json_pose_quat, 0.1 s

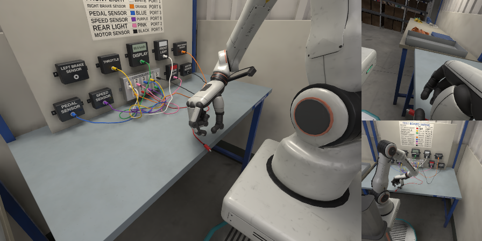R 350 -22 55, -29 24 -93, 33 93 14, 10, tips 25 44 155, 25 89 157, 9 62 105, -14 57 94, -30 55 84. Base. Camera 89 422 422, 56 -64 -52, -76 -65 -2
{"arm": {"position": [0.350, -0.022, 0.055], "rotation": [0.164, -0.152, -0.970, -0.100], "gripper": 0.010, "thumb": [0.025, 0.044, 0.155], "index": [0.025, 0.089, 0.157], "middle": [0.009, 0.062, 0.105], "ring": [-0.014, 0.057, 0.094], "little": [-0.030, 0.055, 0.084]}, "base": [0.000, 0.000, 0.000]}

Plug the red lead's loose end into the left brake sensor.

{"arm": {"position": [0.346, -0.025, 0.031], "rotation": [0.195, -0.155, -0.962, -0.113], "index": [0.025, 0.089, 0.156], "ring": [-0.014, 0.057, 0.093], "little": [-0.030, 0.056, 0.084]}}
